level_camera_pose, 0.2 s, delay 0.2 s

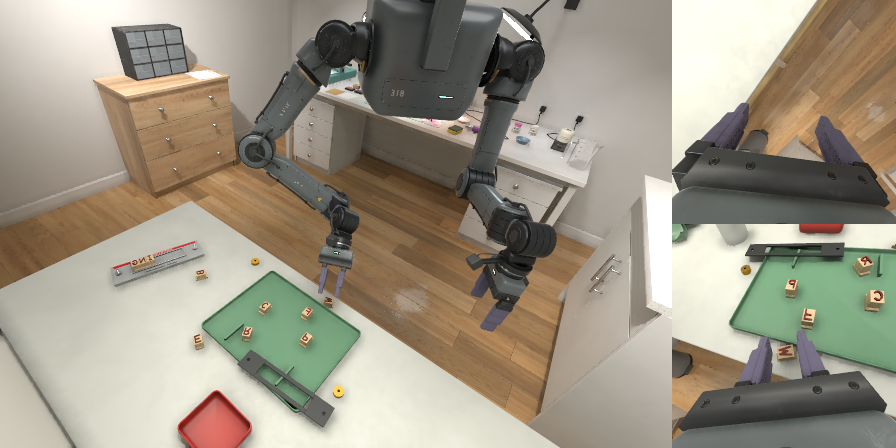R 50 724 594, -15 64 -75, -98 0 20, 36. L 406 603 473, -11 99 -8, 15 10 98, 94. Base. Camera 1580, 6 63 78, 100 -10 0
R512681399485564425402500520036 L602651368489599492515510598094 B500500500

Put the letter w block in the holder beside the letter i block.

R513687398
